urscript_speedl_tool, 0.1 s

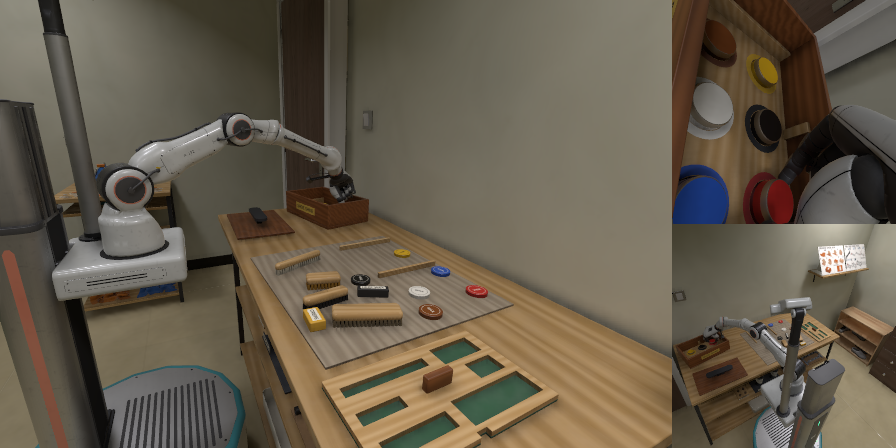R 46 392 1516, 36 93 1, -3 0 100, 28, tips 21 33 176, 22 100 178, 9 64 89, -14 60 80, -31 59 72. Base. Camera 440, 0 29 96, 100 -1 0

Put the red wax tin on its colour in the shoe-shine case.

speedl(in_tool([0.012, -0.002, 0.022, 0.00, 0.00, 0.00]), a=5)
rq_move(232)
set_thumb([0.000, 0.000, 0.000])
set_index([0.000, 0.000, 0.000])
set_middle([0.000, 0.000, 0.000])
set_ring([0.000, 0.000, 0.000])
set_little([0.000, 0.000, 0.000])
set_base([0.000, 0.000, 0.00])
